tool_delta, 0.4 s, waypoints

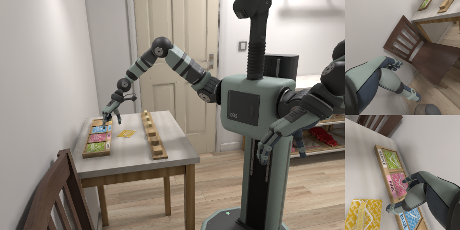R -306 407 1122, 1 100 -2, -74 0 -67, 48, tips 13 -3 104, 12 81 105, 5 36 62, -8 34 55. L 244 274 512, 1 100 1, 100 -1 4, 81, tips 13 10 103, 18 -89 104, 3 -89 105, -11 -90 102. Base. Camera 476, -1 31 95, 100 3 0

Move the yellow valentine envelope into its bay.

R502480500501500439501t500500500i500500500m500500500r500500500 L500500500500500500500 B500500500
